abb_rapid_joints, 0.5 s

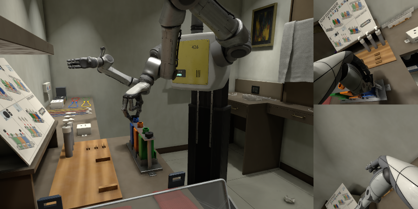R joints -28 45 55 113 -79 43 -123, 410 -562 375, 76 65 -3, 65 -76 -9, 104, tips 9 -10 133, 25 112 135, 7 113 135, -11 113 131. L joints 117 19 -122 135 41 -65 147, 442 -81 139, 0 0 -100, -98 19 0, 23, tips 15 -31 134, 26 -68 135, 7 -72 135, -11 -44 71. Torso joints 724. Base. Camera 1033 572 361, -74 -65 -20, -66 75 -1
T_ROB_R: MoveAbsJ [-27.8,44.9,54.9,113.5,-79.4,43.2,-122.7], vmax, fine, tool0;
T_ROB_R: g_MoveTo 103.7;
T_ROB_R: Set_thumb [8.8,-10.0,133.1];
T_ROB_R: Set_index [24.9,112.2,134.9];
T_ROB_R: Set_middle [6.5,112.7,135.3];
T_ROB_R: Set_ring [-11.4,113.1,131.3];
T_ROB_L: MoveAbsJ [117.2,19.5,-121.6,134.9,41.5,-64.6,147.2], vmax, fine, tool0;
T_ROB_L: g_MoveTo 22.9;
T_ROB_L: Set_thumb [15.3,-30.8,134.0];
T_ROB_L: Set_index [25.6,-68.4,135.1];
T_ROB_L: Set_middle [6.7,-71.6,135.2];
T_ROB_L: Set_ring [-10.8,-43.6,71.3];
Set_torso [723.8];
Set_base [0.0,0.0,0.0];

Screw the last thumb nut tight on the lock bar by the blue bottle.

T_ROB_R: MoveAbsJ [-27.8,45.1,54.9,113.3,-79.3,43.2,-122.7], vmax, fine, tool0;
T_ROB_L: MoveAbsJ [111.6,33.3,-128.8,124.6,3.0,-19.4,109.0], vmax, fine, tool0;
T_ROB_L: g_MoveTo 1.4;
T_ROB_L: Set_thumb [20.6,-71.2,114.9];
T_ROB_L: Set_index [22.6,-49.5,128.2];
T_ROB_L: Set_middle [5.9,-51.0,125.6];
T_ROB_L: Set_ring [-10.8,-43.6,68.3];
Set_torso [722.3];
Set_base [0.0,0.1,0.0];
